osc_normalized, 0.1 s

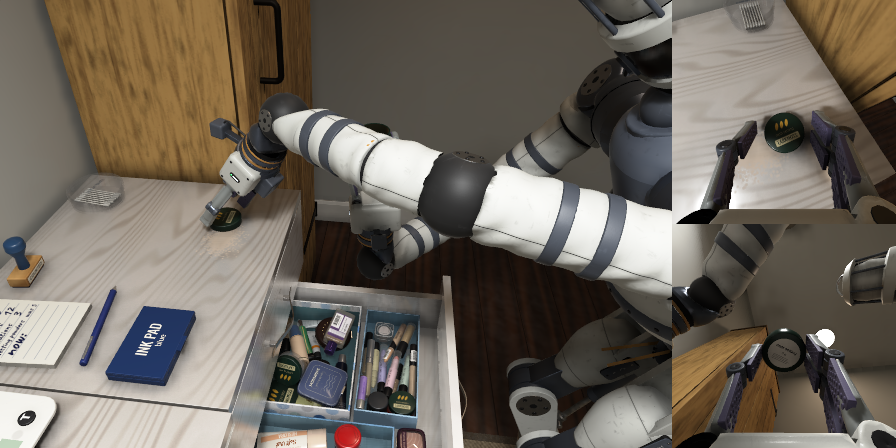R 436 -79 427, 7 3 100, -99 -16 7, 54. L 676 -48 323, 53 -23 -81, -40 -92 0, 68. Camera 409 630 812, 10 -80 -60, -99 -12 1

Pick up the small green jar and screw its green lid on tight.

[0.000, 0.000, 0.000, 0.000, 0.000, 0.000, 0.30, 0.003, -0.003, -0.009, 0.000, 0.000, 0.000, -0.13]
